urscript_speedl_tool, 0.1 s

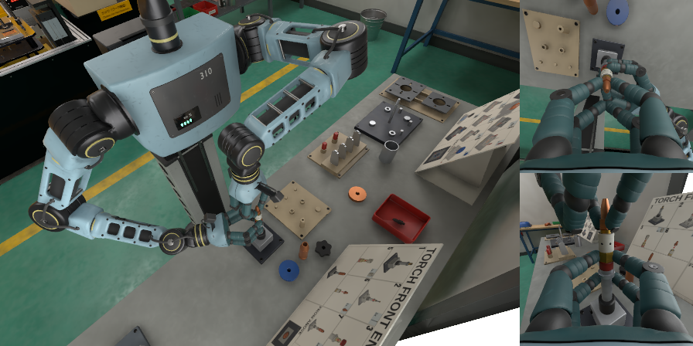R -45 644 325, 98 -1 21, 21 1 -98, 10, tips 19 -13 131, 19 13 130, -19 14 131, -19 -13 131. L -56 578 337, 0 100 0, -59 0 -80, 6, tips 18 11 130, 19 -11 130, -19 -6 128, -19 4 128. Base. Camera 782, -5 79 61, 100 6 0

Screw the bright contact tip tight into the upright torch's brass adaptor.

speedl(in_tool([0.000, 0.000, 0.000, 0.00, 0.00, 0.00]), a=5) # right
rq_move(255) # right
set_thumb([0.000, 0.000, 0.000]) # right
set_index([0.000, 0.000, 0.000]) # right
set_middle([0.000, 0.000, 0.000]) # right
set_ring([0.000, 0.000, 0.000]) # right
speedl(in_tool([0.006, -0.035, 0.000, -0.01, 0.00, 2.02]), a=5) # left
rq_move(255) # left
set_thumb([0.000, 0.000, 0.000]) # left
set_index([0.000, 0.000, 0.000]) # left
set_middle([0.000, 0.000, 0.000]) # left
set_ring([0.000, 0.000, 0.000]) # left
set_base([0.000, 0.000, 0.00])
